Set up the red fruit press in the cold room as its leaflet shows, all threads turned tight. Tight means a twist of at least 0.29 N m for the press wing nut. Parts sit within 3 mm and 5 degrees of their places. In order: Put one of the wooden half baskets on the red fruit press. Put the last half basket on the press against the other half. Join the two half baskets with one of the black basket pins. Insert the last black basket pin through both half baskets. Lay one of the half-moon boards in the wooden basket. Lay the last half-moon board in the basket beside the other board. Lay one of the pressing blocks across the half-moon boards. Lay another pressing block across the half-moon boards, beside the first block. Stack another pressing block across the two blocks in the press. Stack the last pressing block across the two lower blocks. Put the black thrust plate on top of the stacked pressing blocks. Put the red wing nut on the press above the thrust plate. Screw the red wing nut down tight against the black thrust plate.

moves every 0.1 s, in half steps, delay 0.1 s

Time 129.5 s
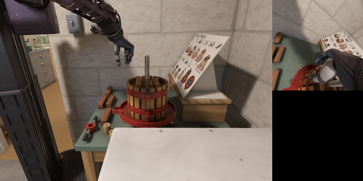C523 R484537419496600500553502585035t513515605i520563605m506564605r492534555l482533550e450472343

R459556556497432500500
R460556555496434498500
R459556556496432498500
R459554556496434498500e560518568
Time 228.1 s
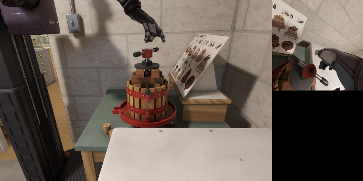C523 R510513402500600502579501438000t531569579i525598599m505533564r492531562l480533565e459442362

Rt494497500i500495503l507493474
Rt499498500i499495502m500500494r500500495l500500489
R498498504498496501500t500498501m500501496r500501496
R496496505501476504500t500498500l500501497e490488492
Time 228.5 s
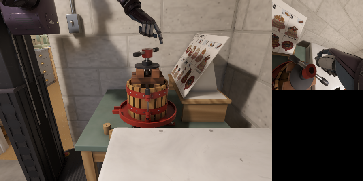C523 R510513402500600501579501439000t528567579i524592601m505533555r492531551l481531547e459442362

R496494508501454509500t500499500
R494492509501442509500t500499500
R492492510501440509500
R492492510502440510500e479526459
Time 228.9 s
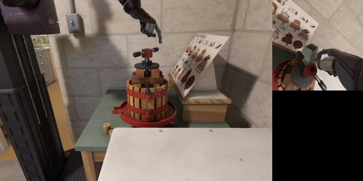C523 R509511404492600500597508479000t528565579i524592602m505534554r492532549l482532546e455441356

R495494511500440510500e482528464
R494496509500440510500e487522475
R494494512500440510500e489506484
R494494512498440511500e494504492
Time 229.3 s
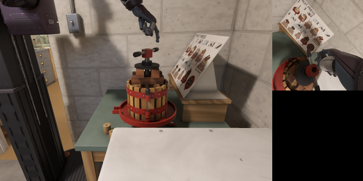C523 R508510405486599496597515517000t528565579i524592601m505534554r492532549l482532546e452445351

R494492512497440510500
R494494512497438510500
R492498510497442510500
R494510509497456507500
